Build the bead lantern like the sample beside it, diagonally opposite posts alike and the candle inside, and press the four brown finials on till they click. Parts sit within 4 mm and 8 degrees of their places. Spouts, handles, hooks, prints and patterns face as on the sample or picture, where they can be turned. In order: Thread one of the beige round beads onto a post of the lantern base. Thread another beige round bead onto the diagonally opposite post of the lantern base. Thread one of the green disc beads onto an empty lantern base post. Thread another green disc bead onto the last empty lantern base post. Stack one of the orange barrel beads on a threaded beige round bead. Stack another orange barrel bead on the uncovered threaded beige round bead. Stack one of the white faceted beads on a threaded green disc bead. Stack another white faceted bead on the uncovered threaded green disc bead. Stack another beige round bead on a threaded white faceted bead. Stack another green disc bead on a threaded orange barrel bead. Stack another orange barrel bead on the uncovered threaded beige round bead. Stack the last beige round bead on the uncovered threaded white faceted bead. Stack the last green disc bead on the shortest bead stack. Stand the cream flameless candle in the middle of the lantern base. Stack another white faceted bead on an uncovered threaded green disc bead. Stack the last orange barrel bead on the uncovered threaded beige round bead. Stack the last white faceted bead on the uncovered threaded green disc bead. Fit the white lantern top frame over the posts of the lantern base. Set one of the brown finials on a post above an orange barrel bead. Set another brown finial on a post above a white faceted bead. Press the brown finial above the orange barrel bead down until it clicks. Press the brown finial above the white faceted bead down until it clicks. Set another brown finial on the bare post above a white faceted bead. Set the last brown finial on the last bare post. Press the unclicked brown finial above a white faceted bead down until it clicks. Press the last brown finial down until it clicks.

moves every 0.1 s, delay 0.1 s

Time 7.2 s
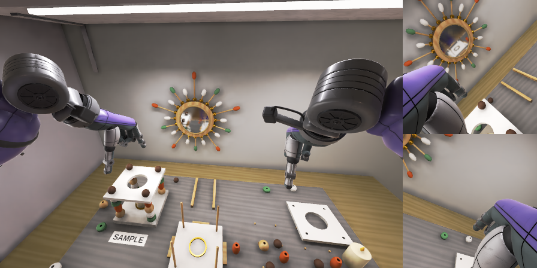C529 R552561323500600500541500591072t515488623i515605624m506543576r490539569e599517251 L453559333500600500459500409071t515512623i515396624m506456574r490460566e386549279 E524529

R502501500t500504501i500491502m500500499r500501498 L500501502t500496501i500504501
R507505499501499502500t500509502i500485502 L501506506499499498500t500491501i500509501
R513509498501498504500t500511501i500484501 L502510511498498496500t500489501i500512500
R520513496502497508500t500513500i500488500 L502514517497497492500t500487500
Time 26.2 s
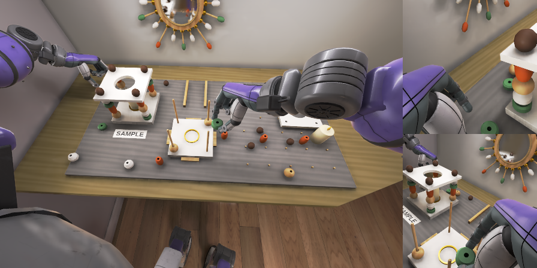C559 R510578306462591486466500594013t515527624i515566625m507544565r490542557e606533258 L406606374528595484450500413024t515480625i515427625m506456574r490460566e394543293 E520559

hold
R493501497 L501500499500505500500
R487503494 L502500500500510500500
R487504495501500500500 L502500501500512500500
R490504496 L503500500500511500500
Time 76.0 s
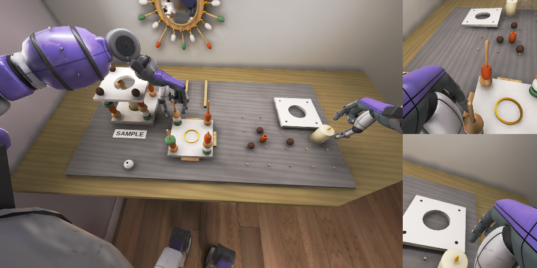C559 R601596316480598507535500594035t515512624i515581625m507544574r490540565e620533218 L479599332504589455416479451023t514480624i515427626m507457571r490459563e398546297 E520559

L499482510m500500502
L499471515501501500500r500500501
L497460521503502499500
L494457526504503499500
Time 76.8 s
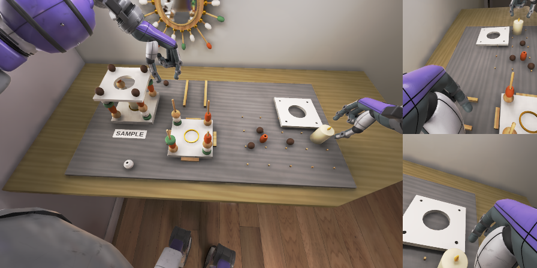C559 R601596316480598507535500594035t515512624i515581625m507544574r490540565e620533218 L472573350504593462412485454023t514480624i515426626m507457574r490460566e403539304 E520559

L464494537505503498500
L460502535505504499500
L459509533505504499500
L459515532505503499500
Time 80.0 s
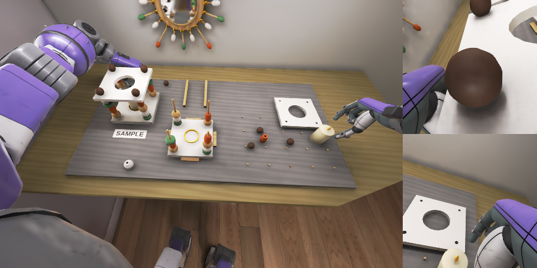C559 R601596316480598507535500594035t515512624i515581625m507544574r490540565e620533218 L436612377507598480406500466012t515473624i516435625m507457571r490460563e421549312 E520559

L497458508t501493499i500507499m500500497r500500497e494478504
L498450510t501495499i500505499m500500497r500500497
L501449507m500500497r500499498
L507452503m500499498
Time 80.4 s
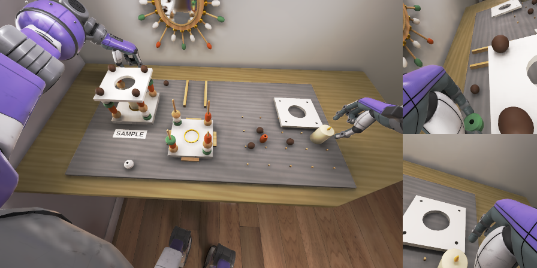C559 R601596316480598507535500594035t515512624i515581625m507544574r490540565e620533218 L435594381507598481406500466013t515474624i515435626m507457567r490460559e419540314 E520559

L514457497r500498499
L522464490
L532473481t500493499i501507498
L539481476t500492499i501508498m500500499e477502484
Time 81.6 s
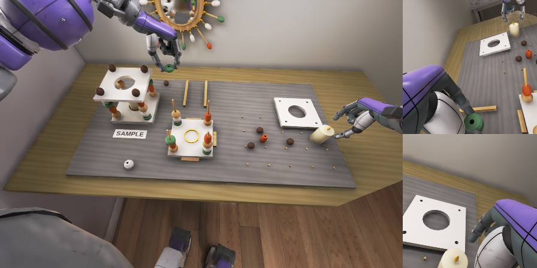C559 R601596316480598507535500594035t515512624i515581625m507544574r490540565e620533218 L480575352506598481406499466013t515473624i516435626m507455563r489457556e404542303 E520559

L545505469e511505507
L542504471e514506508
L535504475t501489498i501511497
L526504482t501490498i501510497
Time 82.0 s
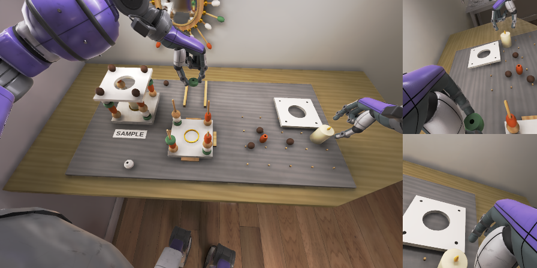C559 R601596316480598507535500594035t515512624i515581625m507544574r490540565e620533218 L498577339507598481406500466013t515473624i516435626m507455563r489457556e409545307 E520559

L513501491t501492498i501508497
L504500497t501494499i501505499
Lm500501501r501501501
Lm500501502
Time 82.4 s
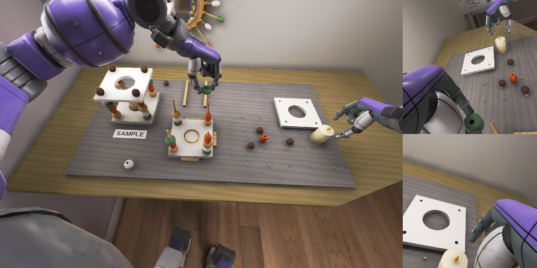C559 R601597316480598507534500594035t515512624i515581625m507544574r490540565e620533218 L503577336507598481406500466014t515474624i515434625m507455563r489457556e411546308 E520559

R500501500 L500500499t500495499
R498508501 L502502493
R495516502500500499500 L504503488501500499500
R494519502 L504504487
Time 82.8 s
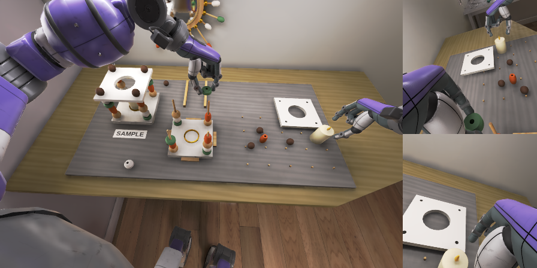C559 R600599316480598507535500594035t515512624i515581625m507544574r490540565e620535219 L504578334507598481406500466014t515473624i515434626m507456565r490458557e410546307 E520559

R494518502t500504500i499497500 L504505489501500500500
R496512501t500507500i499495500 L503505494
R498508501i500495500 L501505498
Rt500505500i500495500 L500506500
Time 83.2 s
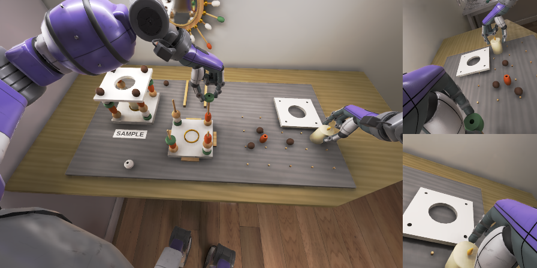C559 R598605317481598507535500594028t515517624i515577625m507544574r490540565e619537221 L505580330508598482406501466014t515473624i515434626m507456565r490458557e410547306 E520559

R499501500t500504500i500494500 L500508500
L500512500
Rt500499500i500499500 L500518500
Rt500505499i501494499m500500499 L500525500
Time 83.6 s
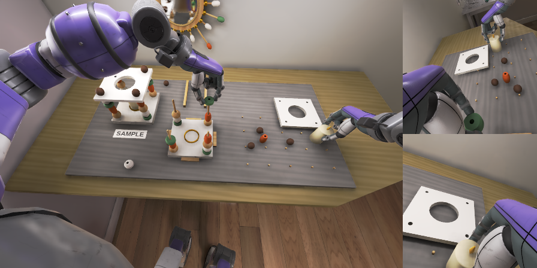C559 R598606317481598507534500594024t515520625i515573626m507544574r490540565e619537221 L505584330507598482406501466014t515473624i515434626m507456565r490458557e410549305 E520559

Rt501511498i502489498m500500497r500500497 L500529500t500496499i500505499r500500501
R500498500t501515497i502486497 L500524500t500499500i500502500r500500501
R500494500m500500497r500500497 L500514500t500501500i500499500r500500499
R498484500t501515497i501485497m500500497r500500497 L500506500t500501500i500499500r500500499
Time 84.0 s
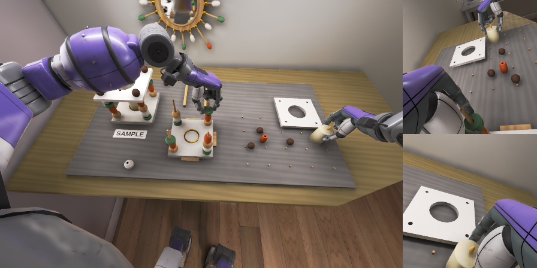C559 R598605317481598507535500594022t515521624i516572625m507544571r490540563e620537221 L505595330507598482406501466014t515474624i515434626m507456565r490458558e410553304 E520559

R493474500m500500497 Lt500502500i500498500
R480468500m500500497r500500497e502488501 L499498501t500502500i500497500
R468468500m500500497r500500497 L499493501t500505500i500493500m500500501r500501502
R458472500 L498484503m500501505r500501505e498491503
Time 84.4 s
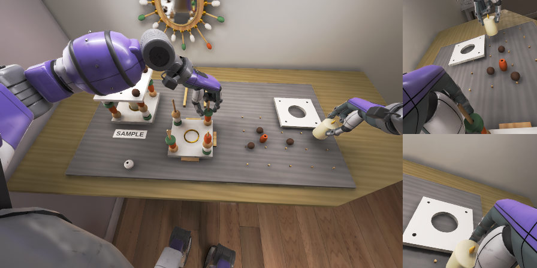C559 R592594317481598507535500594022t515521624i515572625m507544568r490540560e620533221 L505595330507598482406501466018t515476624i515431626m507456565r490458557e410553304 E520559

R453477501m500500497r500501498 L498474505i500496500m500501507r500502506e499486505
R450482501 L496463507499500500500m499500506r500501506
R449485500 L494457506497500499500m499500505r500501504
R448487500m500501498r499501499 L484464501497500499500r500500503
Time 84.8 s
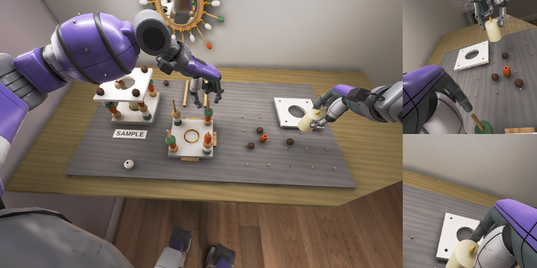C559 R572585317481598507535500594022t515521624i515572625m507544564r490541557e618533231 L504582333508598481406501466024t515480624i515426626m506456572r490460564e409547306 E520559

R448488501 L472478493497500499500i500501499m500500502
R447489500 L462496485496500499500
R448489500r500501499e481498542 L458511480496500499500
R448489500 L457518477496500498500
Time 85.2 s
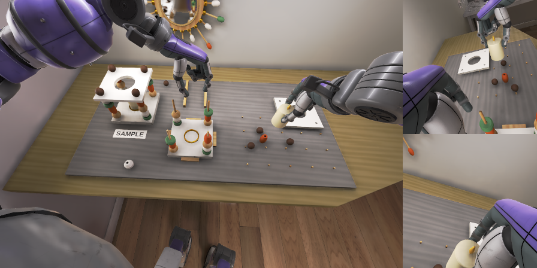C559 R550580317481598507535500594022t515521624i515572625m507545563r489542556e611533248 L491576328509597476406501466024t515480624i515427625m506457574r490460566e396541297 E520559

R450490500 L458520477496500498500
R448489500 L458521477495501499500
R448490500 L458521477495501499500
R447491501 L457521477496500499500
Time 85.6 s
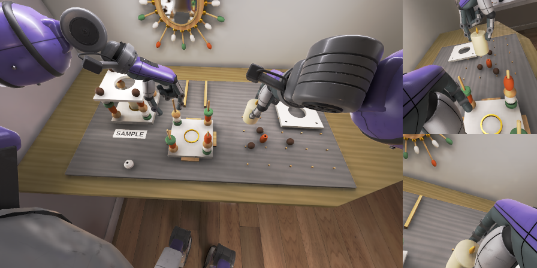C559 R528575317481598507535500594022t515521624i515572625m507545563r490543556e598532266 L473584318511595471406501466024t515480624i515427625m506457574r490460566e384530282 E520559

R448492501 L457521477496500499500
R448496500 L457522477496500499500
R452504500 L459522478496500499500
R456515500 L460524477496500499500e496483483
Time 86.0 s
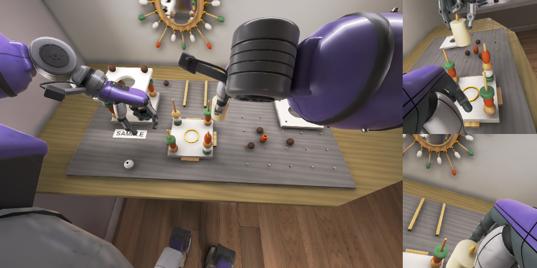C559 R506573318481598507535500594022t515521624i515572625m507545563r490543556e579532281 L455593308513593465406501466024t515480624i515427625m506457574r490460566e379516271 E520559

R465525500 L466524478497501499500e497493487
R475536500 L477524481e498498493
R486542500 L490521487
R494539500 L498513493499500501500
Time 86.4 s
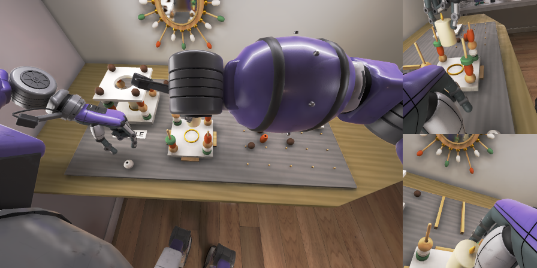C559 R493585318481598507535500594022t515521624i515572625m507545563r490543556e568540284 L443603300515591462406501466024t515480624i515427625m506457574r490460566e378514268 E520559

R498529500
R500514500
hold
hold
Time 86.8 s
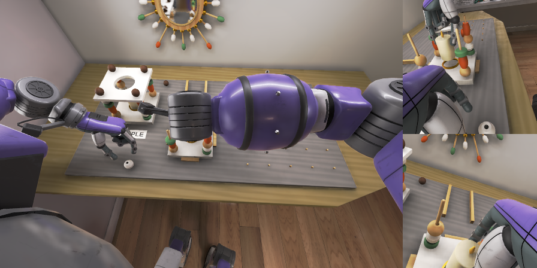C559 R492595317481598507535500594022t515521624i515572625m507545563r490543556e567544283 L443605298514591461406500466024t515480624i515427625m506457574r490460566e378515268 E520559

L500500500
R500501500 L500501499
R500504499501500500500 L501508496
R500507499502500499500 L502514493
R500508499 L503517492
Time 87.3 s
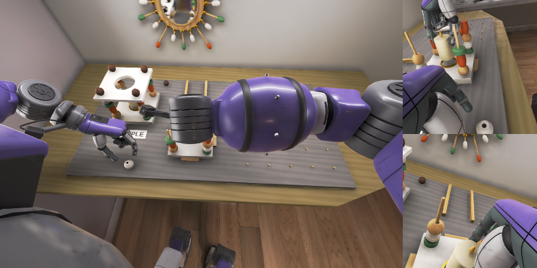C559 R492597317481598509534498594022t515521624i515572625m507545563r490543556e567545283 L443608297514591461406500466024t515480624i515427625m506457574r490460566e378516269 E520559

R500508500 L503516492t500497500i500501500
R500507500 L502512493t500495500i500504500
R499505500t501511498i502489498 L501507496t500495500
R499504500t500504499i500496499 Lt500495500
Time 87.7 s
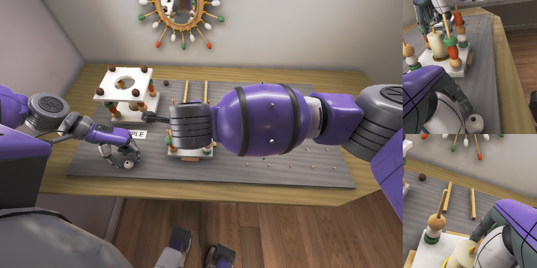C559 R492600317482598509535498594023t515521624i515572626m507545563r490543556e567546283 L444614294514591461406500466018t515476624i515429625m506457574r490460566e378518270 E520559

R500505500t500499500i500501500 Lt500496500i500503500
Rt500499500i500501500 Lt500496500i500503500
Rt500498500i500502500 Lt500496500i500503500
Rt500498500i500502500 Lt500496500i499503500
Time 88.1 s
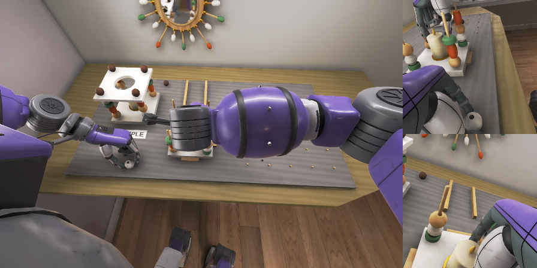C559 R492601317482598509535498594026t515519624i515574626m507545563r490543556e567547282 L444614294514591461406500466013t515472624i516432625m506457574r490460566e378518270 E520559

Rt500494500i500507500m500500502r500499502 Lt500500499i499500500
R500498500m500499506r500499505 L500498500t500495499i500505499m500500499
R501494499t500504500i500495500m499499511r500498510 L501493500t501490497i502511497m500500497r500500497
R503483498i500495500 L505483503501501500500t501487496i502514496
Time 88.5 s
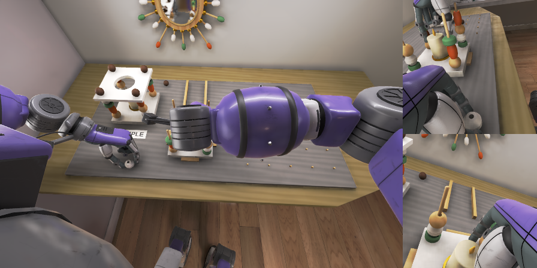C559 R492600317482598509535498594032t515515624i515579626m507544569r490541561e567546283 L444613294514591461406500466011t515470624i515433625m506457573r490460565e378518270 E520559

R506472498i500494500 L511474508501503500500m500500497r500500497
R512461497500502501500t500501500m500500502 L521467515500507500500t501487497m500500497r500500497
R519457496500504502500t501503500i501493499m501500500 L529464520499510500500t501487497m500500497
R531464494501505502500t500501500i500497500m500500501 L534464523500511500500m500500497r500500497
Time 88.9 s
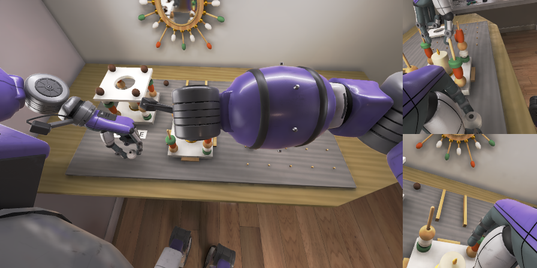C559 R497585316480598510537498593023t515520624i515572626m506543574r490541566e572538283 L452599300510591461403500475010t515470624i515434625m506456569r490460561e379518271 E520559

R543476493501506502500t500502500i500496500 L535466524500511500500i502513497m500500497r500500497
R551487492500506502500t500508499i500493499m500500499r500500498 L536466524500511500500
R555495493500506502500t500501500i500501500m500501500r501500500 L537466523500511499500m500500497r500499497
R555500493500506502500 L536470519500510499500
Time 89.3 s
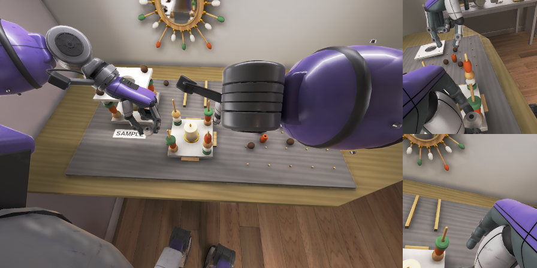C559 R520578312478597513546498589016t515525624i515568625m506544573r490541565e591535272 L469583311503591460400500493010t515470624i515433625m506456565r490459557e385532283 E520559

R555501492501507502500m500500501r500500501 L533473514500509500500
R556500492501507502500 L525482504500506500500m500499498r499499499
R555500492501506502500 L514492494
R554501492501506502500 L505498493
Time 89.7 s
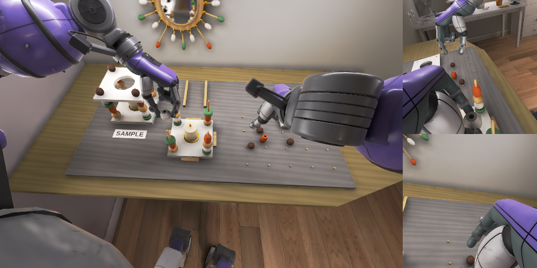C559 R540578310476596516554499584020t515523624i515571626m506544574r490541566e609534252 L477577312500591459400500500010t515470624i515433625m506456563r490458556e393539293 E520559

R551505493500506501500 L501499497500500500500
R539519498500506501500
R524533503501506502500
R508545507501505502500
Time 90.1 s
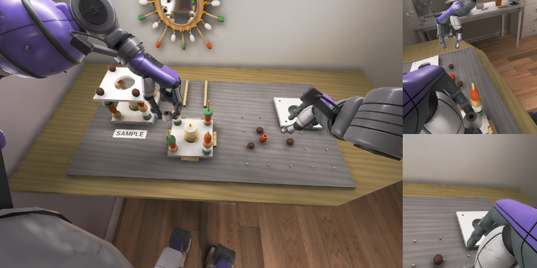C559 R557585309475595519561500579020t515523624i515571626m506543574r490541566e616536236 L478576311500591460400500500010t515470624i515433625m506455563r489458556e393539293 E520559

R496549510501504501500
R490542509500503501500
R491530506
R495515503
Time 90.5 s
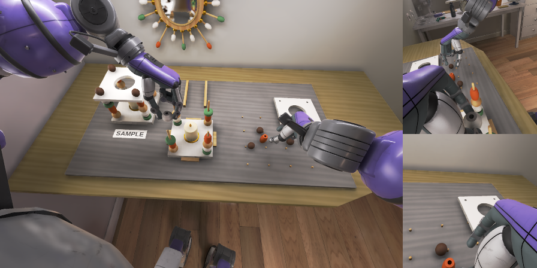C559 R555604312475595520564501577020t515523624i515571626m506543574r490541566e613546240 L478576311500591459400500500010t515470624i515433625m506455563r489458556e393539293 E520559

hold
R500500500
hold
R500501501 L500501499
R497507502 L499502493
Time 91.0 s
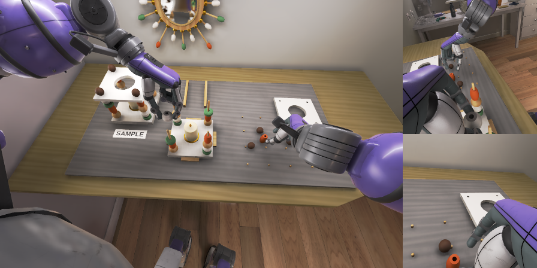C559 R555604312475595521564500577020t515523624i515571626m506543574r490541566e612547240 L478577311500591459400500500010t515470624i515433625m506455563r489458556e393539293 E520559

R495514504 L498503486500500499500
R494517505 L498504486
R494516505t500503500i500497500 L499505489499500499500
R495512503t500505500i500495500 L499505494
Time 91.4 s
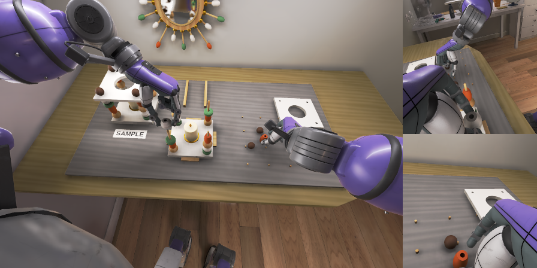C559 R552611314475595520564500577019t515523624i515571626m506543574r490541566e610551243 L477578306501591459400501500010t515470624i515433625m506455563r489458556e390538290 E520559

R497507502i500494500 L500504498
R499503501t500504500i500494500 L500505500
Rt500504500i500494500 L500508500
Rt500504500i500494500 L500511500
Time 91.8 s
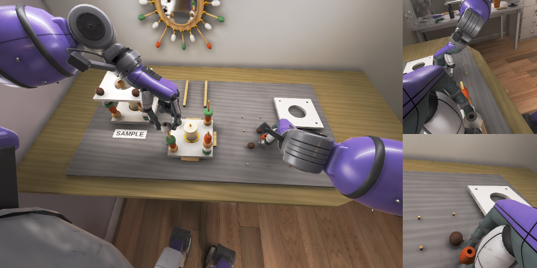C559 R552613315475595521564500577010t515528624i515564626m506543574r490541566e609552243 L477581305501591459400502500010t515470624i515433625m506455563r489458556e390538290 E520559

Rt500501500 L500514500
Rt500504499i501494498m500500499 L500519501
Rt501510497i502489496m500500497r500500497 L500521501t501491497i501510497r500499500e501503501
R500498500t501515496i502486495e500497502 L500517500t500497499i500503499
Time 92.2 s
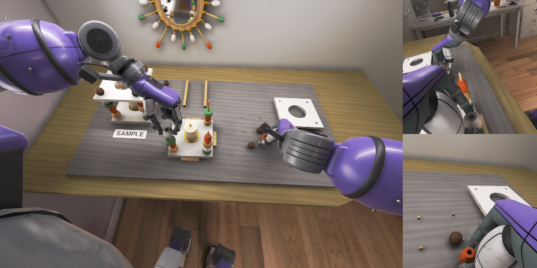C559 R552612315475595521564500577009t515529624i516561625m506544573r490541565e609552243 L477588305501591458400501500010t515470624i515433625m506455563r489458556e390540290 E520559

R500493500i502488496m500500497r500500497e501494503 L500511500501500500500t500501500i500499500r500501500
R498482500t501515496i502487496m500500497r500500497e501490504 Lt500501500i500498500r500501500
R493471501m500500497 Lt500502500i500498500
R482462503501498500500m500500497r500500497 L500497501t500502500i500498500
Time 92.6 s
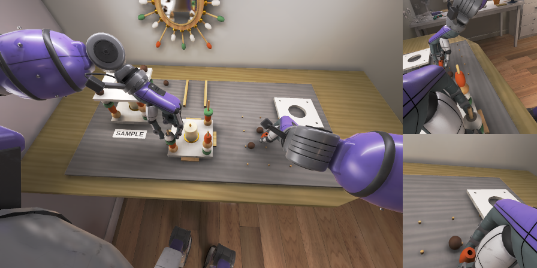C559 R551605315475594521564500577008t515530624i516561625m507544569r490541561e609548245 L477591306501591459400502500014t515472624i515431625m506455563r489458556e390540290 E520559

R470459504500497500500 L500494503t500506500i500495500m500500502r500500502
R460461505500496500500m500500497r500501497 L499484508t500506500i500497500m500501506r500501505
R456466506500496500500 L499474512500499500500r500501506
R453470507500496500500 L498463518500497500500m500500506r501501506
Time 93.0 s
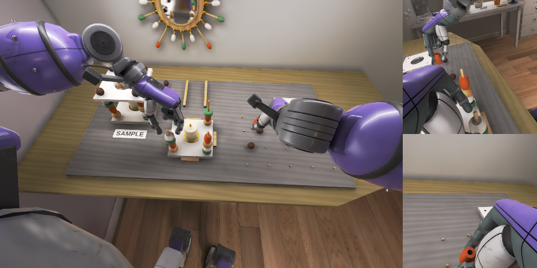C559 R535589317474594520560500580008t515530624i516561625m507544566r490541558e603544258 L477585308502591459400501500021t514478624i515427625m506456568r489459560e391539291 E520559

R452473507500496500500m500500497r500501498 L494457524500495500500t501501500m500500506r501501505
R450475507500496500500 L481462529500492500500
R449476507500496500500e459481538 L469474532499491500500r500500502
R447478508500496500500m500501499r500501499e457471536 L459487533500490500500r500500501
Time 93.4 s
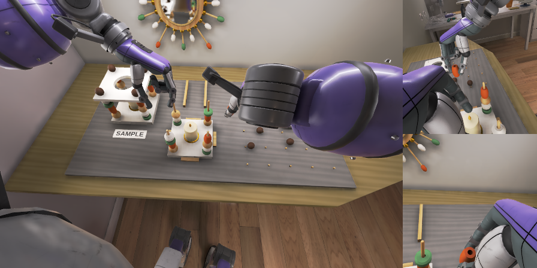C559 R514578320473594518555500583008t515530624i516561625m507544564r490542556e587539275 L470569320506591459401501489021t515478624i515427625m506457573r490460565e389534290 E520559

R448482509500496500500e457467530 L454497532500490500500m500500501
R449489512500496500500e455477524 L453502531500490501500
R449496514500496500500 L452504531500490501500
R459504514 L452505531500490501500
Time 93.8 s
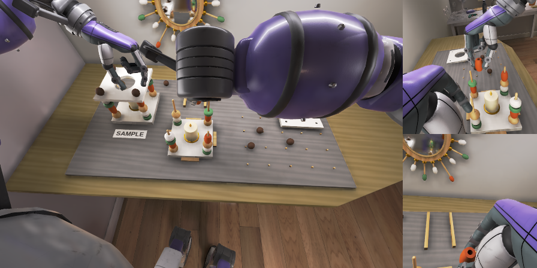C559 R492573325472595517551500586008t515530624i516561625m507545563r490543556e567529286 L450569334512591460403501474021t515478624i515427625m506457574r490460566e386530285 E520559

R473508512 L452505531500490501500
R488507507 L453505530500490501500
R497503502 L454504530500490501500
L452504532501490501500
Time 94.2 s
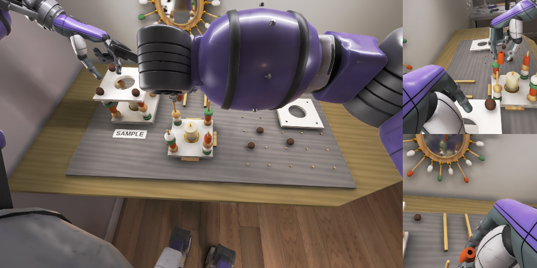C559 R485575328472595516550500587008t515530624i516561625m507545563r490543556e560531288 L430571347517591462408501460021t515478624i515427625m506457574r490460566e386531286 E520559

L454506531501490501500
L454511530500490501500e517506522
L460518526500491501500
L471532519500491501500
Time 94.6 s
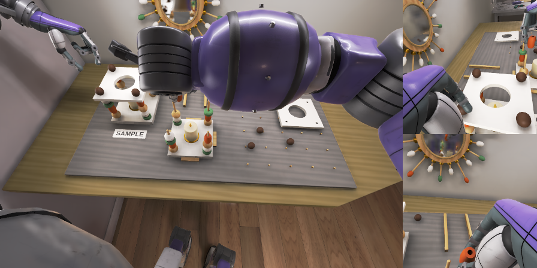C559 R484575328472595517550500587008t515530624i516561625m507545563r490543556e560531288 L411575359523591466415501447021t515478624i515427625m506457574r490460566e393534295 E520559

L482548512500490501500
L491555507500492502500
L497554503500494502500
L500545501500496501500
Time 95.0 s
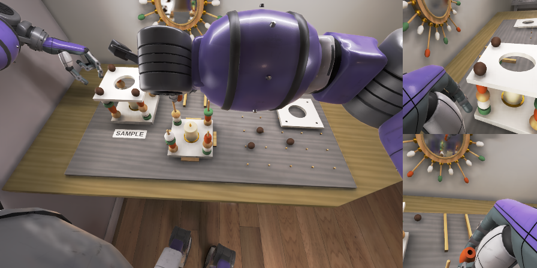C559 R485575328472595517550500587008t515530624i516561625m507545563r490543556e560531288 L406596363526591468422500437021t515478624i515427625m506457574r490460566e399542299 E520559

L500533500
L500517500
Rt502515496
hold
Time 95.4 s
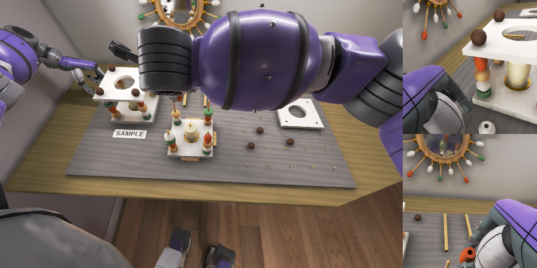C559 R485575328472595517550500587008t515530624i516561625m507545563r490543556e560531288 L406605363526591468423500436021t515478624i515427625m506457574r490460566e403546301 E520559

L500500501
hold
L501500500
hold
